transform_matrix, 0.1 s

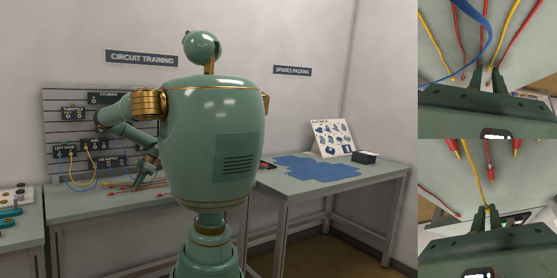R 383 -263 63, 1 -51 -86, 100 1 1, 12. L 383 183 22, -1 51 -86, -100 -1 1, 22. Base. Camera -888 559 523, 84 -51 -20, -51 -86 5
right matrix: -0.002 1.000 0.014 0.383 0.860 0.009 -0.511 -0.263 -0.511 0.011 -0.860 0.063; gripper: 0.012
left matrix: 0.003 -1.000 -0.009 0.383 -0.863 -0.007 0.505 0.183 -0.505 0.006 -0.863 0.022; gripper: 0.022
base: 0.000 0.000 0.000

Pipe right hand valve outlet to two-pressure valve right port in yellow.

right gripper: 0.000
left matrix: 0.003 -1.000 -0.005 0.389 -0.865 -0.006 0.502 0.178 -0.502 0.003 -0.865 0.017
